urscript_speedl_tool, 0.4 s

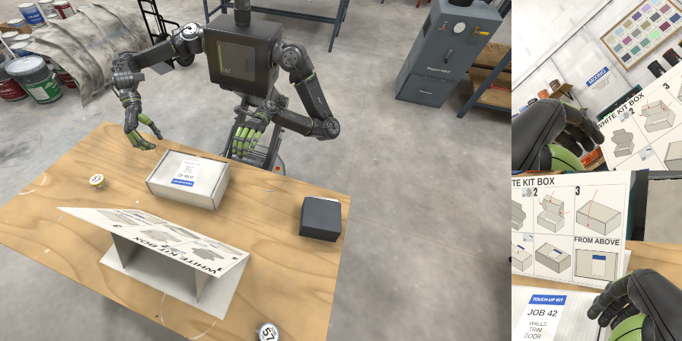R -342 600 606, 63 74 -24, -36 1 -93, 27, tips 15 25 124, 21 68 125, 4 68 125, -13 69 121, -27 73 110. L -48 582 535, -30 51 -80, 19 86 48, 40, tips 15 -19 124, 21 -74 125, 4 -74 126, -12 -75 122, -28 -77 109. Base. Camera 767, 1 78 62, 100 -1 0

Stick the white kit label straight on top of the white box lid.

speedl(in_tool([0.140, 0.062, 0.179, 0.00, 0.00, 0.00]), a=5) # right
rq_move(219) # right
set_thumb([0.000, 0.012, 0.000]) # right
set_index([0.000, -0.015, 0.000]) # right
set_middle([0.000, -0.015, 0.000]) # right
set_ring([0.000, -0.012, 0.000]) # right
set_little([0.001, -0.017, 0.000]) # right
speedl(in_tool([-0.002, 0.000, 0.001, 0.00, 0.00, 0.00]), a=5) # left
rq_move(149) # left
set_thumb([0.000, 0.000, 0.000]) # left
set_index([0.000, 0.000, 0.000]) # left
set_middle([0.000, 0.000, 0.000]) # left
set_ring([0.000, 0.000, 0.000]) # left
set_little([0.000, 0.000, 0.000]) # left
set_base([0.000, 0.000, 0.000])
